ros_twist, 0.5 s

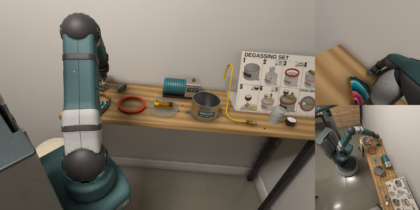R 429 496 37, -7 7 -100, 72 70 0, 55, tips 15 -1 124, 16 94 125, 6 43 74. Camera -74 -358 610, 61 53 -59, 69 -73 6

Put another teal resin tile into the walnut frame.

twist: {linear: {x: -0.010, y: 0.007, z: 0.001}, angular: {x: -0.39, y: -0.67, z: 1.02}}
gripper: {position: 0.055}
thumb: {thumb_x: 0.000, thumb_y: 0.000, thumb_z: 0.000}
index: {index_x: 0.000, index_y: 0.000, index_z: 0.000}
middle: {middle_x: 0.000, middle_y: 0.000, middle_z: 0.000}
